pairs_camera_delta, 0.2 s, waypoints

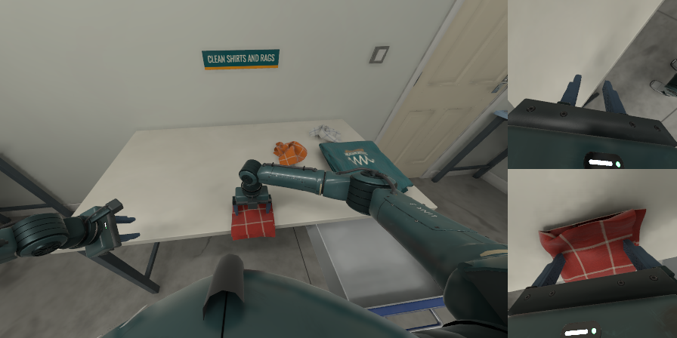R -6 162 653, 1 73 68, 100 -5 5, 108. L -371 180 515, 13 28 95, 48 82 -30, 40. Base. Head -7 43. Camera 1381, 0 -73 -68

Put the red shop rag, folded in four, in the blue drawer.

R: position x=+1 y=+4 z=+0 rotation rx=-0.2 ry=+0.3 rz=-0.4 grip=+1 | L: position x=+0 y=+0 z=+0 | base forward=+0 left=+0 turn_left=+0.0 | head pan=-0.1 tilt=+0.0
